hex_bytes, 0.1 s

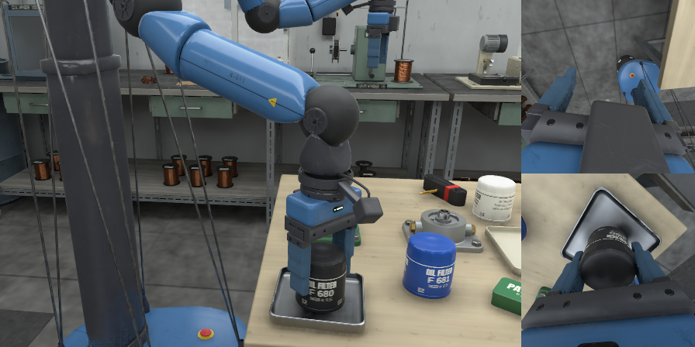R 83 352 563, 0 100 0, -80 0 -60, 69. L 310 144 1273, 0 100 0, -42 0 -91, 94. Base. Camera 398, 0 34 94, 100 0 0

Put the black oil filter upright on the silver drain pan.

800800800800800800140800800800800800800000800800800
